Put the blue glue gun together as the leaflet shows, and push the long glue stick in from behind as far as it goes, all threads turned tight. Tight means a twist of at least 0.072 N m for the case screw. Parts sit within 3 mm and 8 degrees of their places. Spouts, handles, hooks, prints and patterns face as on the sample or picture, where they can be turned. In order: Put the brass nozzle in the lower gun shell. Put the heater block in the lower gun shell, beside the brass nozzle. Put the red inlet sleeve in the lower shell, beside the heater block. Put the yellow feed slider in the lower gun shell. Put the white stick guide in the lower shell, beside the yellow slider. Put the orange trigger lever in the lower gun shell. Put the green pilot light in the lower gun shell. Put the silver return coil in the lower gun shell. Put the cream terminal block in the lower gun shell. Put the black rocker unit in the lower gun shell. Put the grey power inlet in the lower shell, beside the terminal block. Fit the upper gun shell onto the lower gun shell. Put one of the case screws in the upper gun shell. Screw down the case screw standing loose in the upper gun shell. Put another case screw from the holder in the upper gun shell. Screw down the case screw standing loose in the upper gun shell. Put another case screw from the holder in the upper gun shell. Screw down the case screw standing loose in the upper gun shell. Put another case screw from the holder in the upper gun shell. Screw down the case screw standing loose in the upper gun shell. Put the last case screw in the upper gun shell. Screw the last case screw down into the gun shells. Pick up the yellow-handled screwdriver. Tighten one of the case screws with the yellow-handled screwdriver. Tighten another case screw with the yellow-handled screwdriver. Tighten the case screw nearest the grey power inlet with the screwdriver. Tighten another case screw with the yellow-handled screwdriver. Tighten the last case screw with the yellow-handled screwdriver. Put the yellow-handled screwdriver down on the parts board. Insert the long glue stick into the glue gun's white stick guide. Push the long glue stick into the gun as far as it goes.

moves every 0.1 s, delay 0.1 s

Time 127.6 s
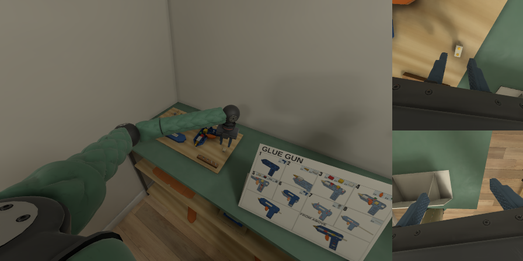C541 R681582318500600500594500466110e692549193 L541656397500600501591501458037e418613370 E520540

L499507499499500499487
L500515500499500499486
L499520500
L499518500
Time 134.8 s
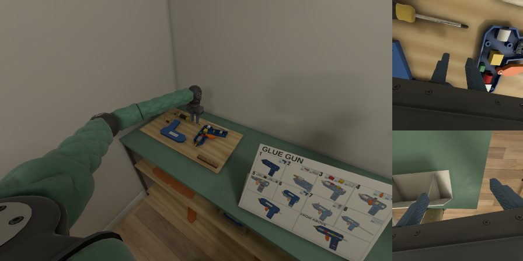C541 R681582317500600500594500466110e692549192 L494654452500600500580500441030e397599370 E520540

L449500517500505500500
L448500517500505500503e484493495
L448500518500505500500
L450499518501505500500
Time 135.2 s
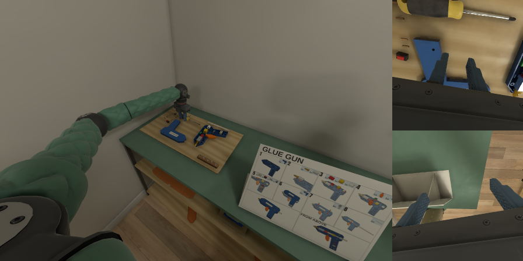C541 R681582317500600500594500466110e692549192 L473655460500600499576499435033e387596366 E520540

L450500517500504500500
L452500516500504500503
L461500513500504500500
L473499509
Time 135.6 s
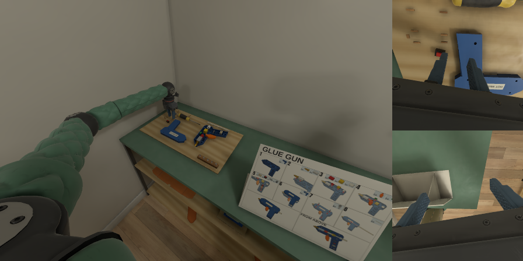C541 R681582317500600500594500466110e692549192 L452655467501600499571499430036e380594363 E520540

L487499504501501500500
hold
L499498499
hold
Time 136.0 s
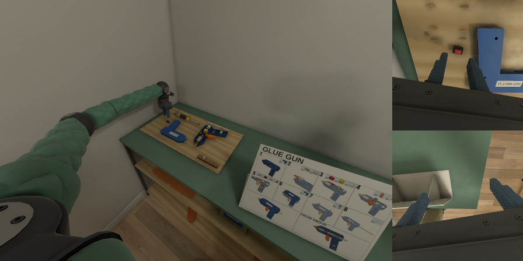C541 R681582317500600500594500466110e693549192 L445656470501600500569500428036e378593362 E520540

L499500499500500500488
L500507499e510502506
L500514500500500500487
L500518500
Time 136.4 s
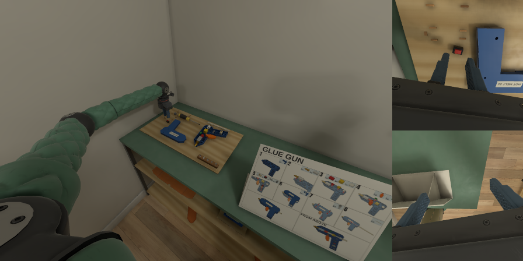C541 R681582317500600500594500466110e693549192 L445657470501600500569500428024e378593362 E520540

L500519499
L499515499
L499509499
L499504499
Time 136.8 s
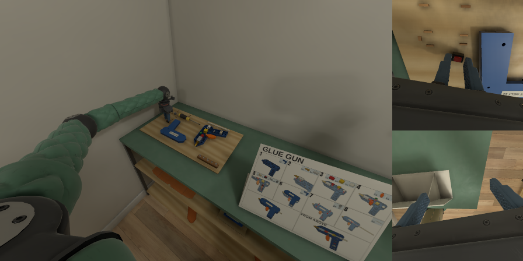C541 R681582317500600500594500466110e692549192 L445664470500600500569500428023e379596362 E520540

hold
hold
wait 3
L500499499
hold
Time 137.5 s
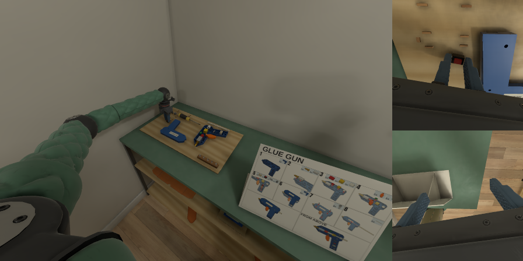C541 R681582317500600500594500466110e692549192 L445666470500600500569500428023e380596362 E520540

hold
hold
L499499500500500500486
hold
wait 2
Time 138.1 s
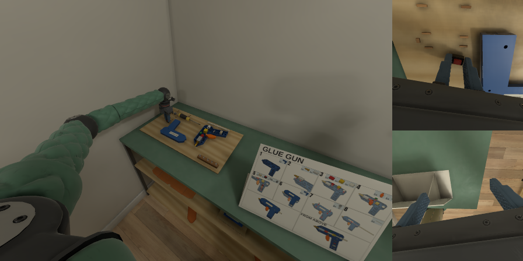C541 R681582317500600500594500466110e693549192 L445666470500600500569500428021e380596362 E520540

hold
hold
L499499499500500500510
hold
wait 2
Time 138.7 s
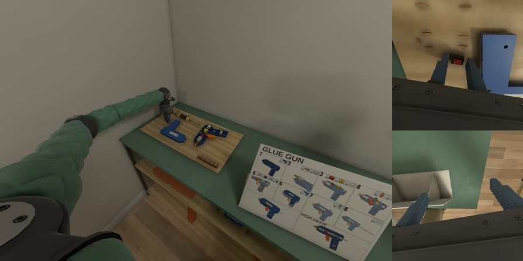C541 R681582317500600500594500466110e692549192 L445666470500600500569500428031e380596362 E520540

L499498499
L499498499500500500492
hold
hold
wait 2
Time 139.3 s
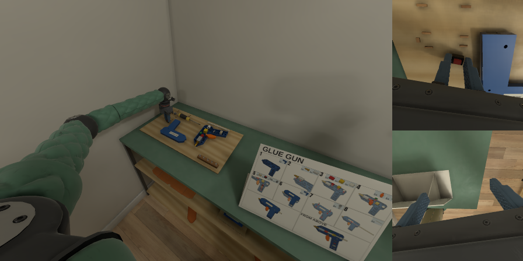C541 R681582317500600500594500466110e692549192 L445666470500600500569500428023e380596362 E520540

L499489499
L499478499
L499472499
L499473499500500500513
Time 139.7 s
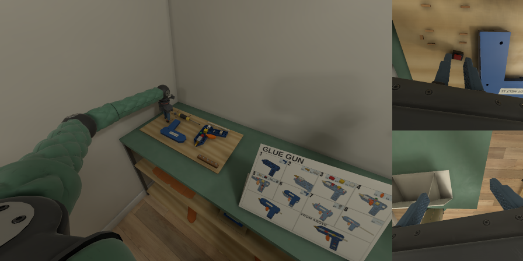C541 R681582317500600500594500466110e693549192 L445660470500600500569500428023e379595362 E520540

L499484499
L499496500
hold
hold
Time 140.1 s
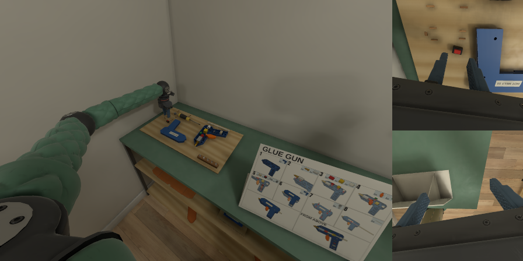C541 R681582317500600500594500466110e693549193 L445655470500600500569500428036e378593362 E520540

hold
hold
hold
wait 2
L499507499500500500488
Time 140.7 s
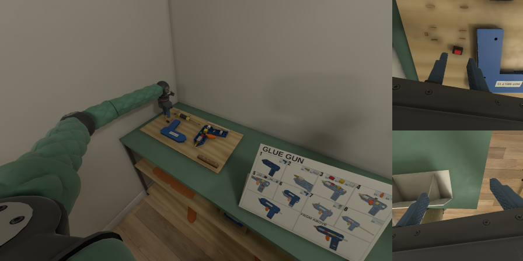C541 R681582317500600500594500466110e693549192 L445655470500600500569500428036e378593362 E520540

L499515499500500500487
L499519499e510506503
L499519499
L499514499
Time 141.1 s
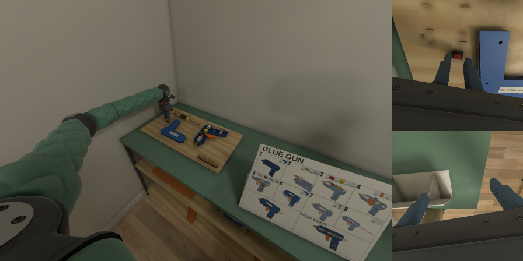C541 R681582317500600500594500466110e693549192 L445662470500600500569500428023e379594362 E520540

L499509499
L499503499
hold
hold
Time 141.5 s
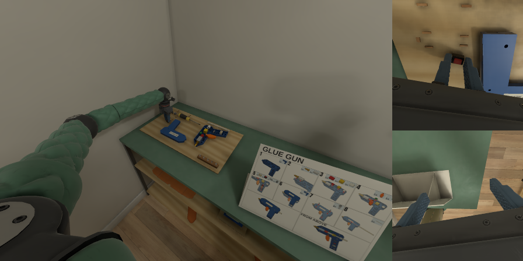C541 R681582317500600500594500466110e693549192 L445666470500600500569500428023e380596362 E520540

hold
L499499500500500500487
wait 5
L499499499500500500510
hold
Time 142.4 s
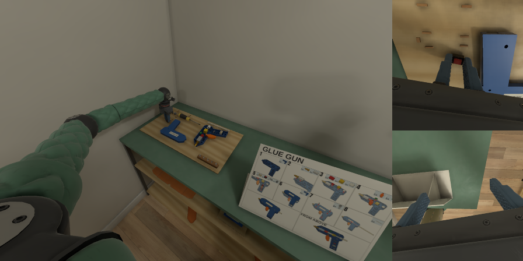C541 R681582317500600500594500466110e693549192 L445666470500600500569500428021e380596362 E520540

hold
hold
hold
L499498499501500499492
hold
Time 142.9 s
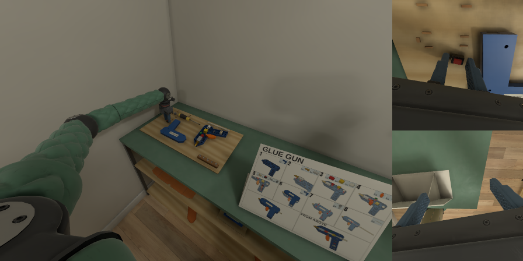C541 R681582317500600500594500466110e692549192 L445666470500600499569500428031e380596362 E520540

L499499499500500500500
hold
hold
hold
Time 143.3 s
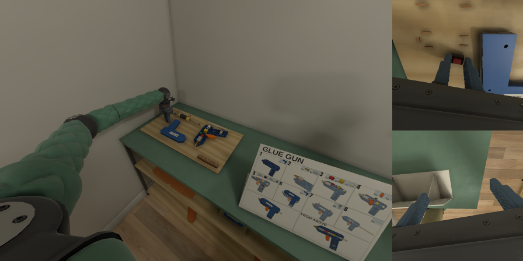C541 R681582317500600500594500466110e693549192 L445666470500600500569500428023e380596362 E520540

hold
L499489499
L499478499
L499472499
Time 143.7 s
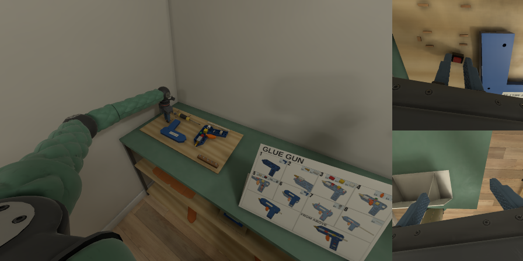C541 R681582317500600500594500466110e693549192 L445663470500600500569500428023e379595362 E520540

L499473499500500500513
L499484499
L499496499
hold
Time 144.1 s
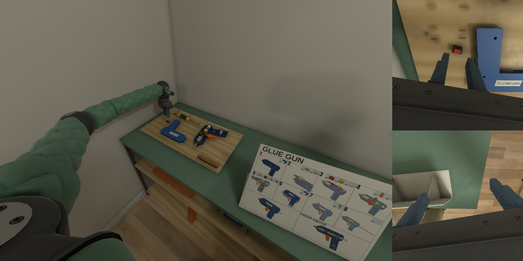C541 R681582317500600500594500466110e693549193 L445655470500600500569500428036e378592362 E520540

L499500500
hold
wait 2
L499499499
hold
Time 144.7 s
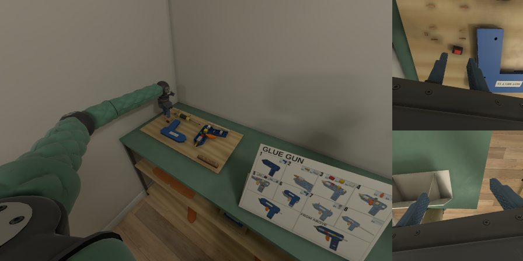C541 R681582317500600500594500466110e693549192 L445655470500600500569500428036e378592362 E520540

hold
L499507499500500500488
L499515499500500500487
L499520499
L499519499
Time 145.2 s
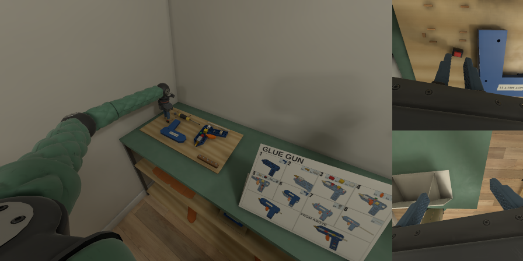C541 R681582317500600500594500466110e693549193 L445660470500600500569500428023e379594362 E520540

L499515499
L499509500
L499504499
hold
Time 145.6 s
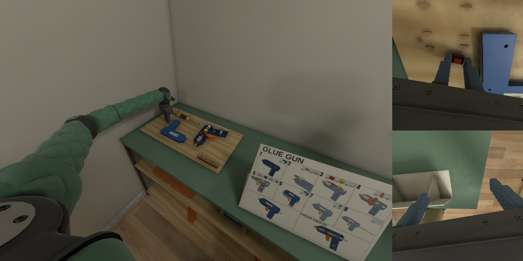C541 R681582317500600500594500466110e693549192 L445666470500600500569500428023e380597362 E520540

hold
hold
hold
L499499500500500499487
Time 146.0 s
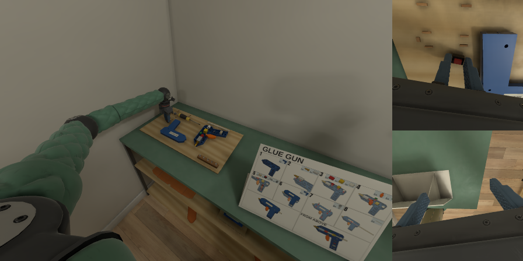C541 R681582317500600500594500466110e692549192 L445666470500600500569500428023e380597362 E520540

hold
hold
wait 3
L500499499500500500510
hold
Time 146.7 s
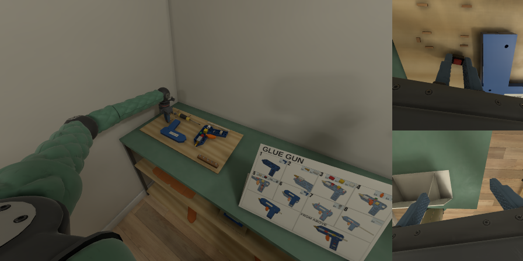C541 R681582317500600500594500466110e693549192 L445666470500600500569499428021e380597362 E520540

hold
hold
hold
L498498499500500500492
hold
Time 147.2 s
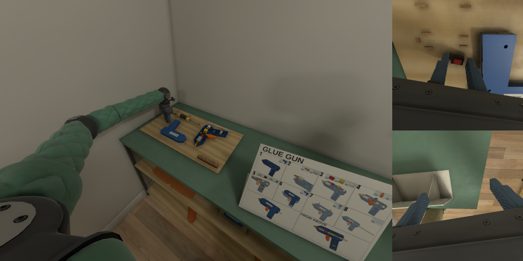C541 R681582317500600500594500466110e692549192 L445666470500600500569500428031e380597362 E520540

L499499499
hold
hold
hold
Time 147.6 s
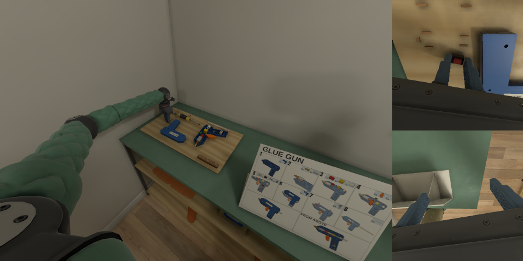C541 R681582317500600500594500466110e692549192 L445666470500600500569500428023e380597362 E520540

L499498499
L499497499
hold
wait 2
L499499500501500500487
